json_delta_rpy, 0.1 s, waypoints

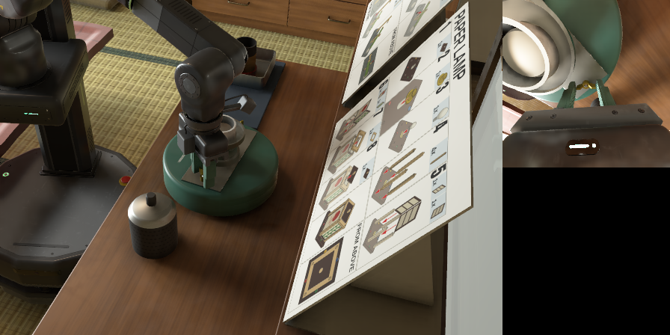R 485 510 82, 0 0 -100, 85 53 0, 39. Camera 1293 582 849, -74 2 -68, -2 100 5

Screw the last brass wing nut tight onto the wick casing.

{"arm": {"position": {"x": 0.0, "y": 0.4, "z": -0.1}, "rotation": {"roll": 0.4, "pitch": -0.1, "yaw": 23.5}}}
